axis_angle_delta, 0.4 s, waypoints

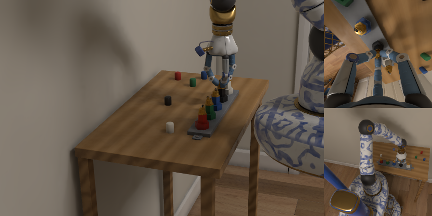R 376 -175 72, 0 -1 -100, 49 -87 1, 10, tips 0 -13 146, 12 7 146, -11 6 146. Base. Camera -12 1306 625, 34 -86 -38, -93 -35 -3

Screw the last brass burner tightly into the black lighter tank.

position: 0.0 -0.1 -0.1; rotation: 0.00 -0.01 -1.00 51.5; gripper: 0.0; thumb: 0.0 1.7 -1.0; index: -2.4 -1.1 -1.6; middle: 2.2 -1.4 -1.6
base: 0.0 0.0 0.0
